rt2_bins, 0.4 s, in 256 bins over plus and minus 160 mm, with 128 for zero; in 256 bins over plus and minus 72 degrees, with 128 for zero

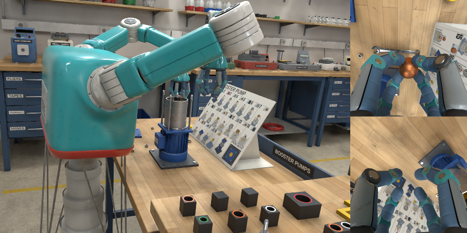R 360 -220 309, -1 0 -100, 11 99 0, 28, tips 0 -21 123, 20 0 123, 0 21 123, -20 0 123. L 463 194 195, 0 0 -100, 73 68 0, 19, tips 0 16 122, 16 0 122, 0 -16 123, -16 0 123. Base. Camera -183 -1047 498, 44 86 -27, 90 -44 7

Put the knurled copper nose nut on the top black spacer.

0 128 128 128 128 128 128 198 128 128 128 128 128 128 128 128 128 128 128 128 97 71 168 128 128 124 248 128 128 128 128 128 128 128 128 128 128 128 128 128 128 128
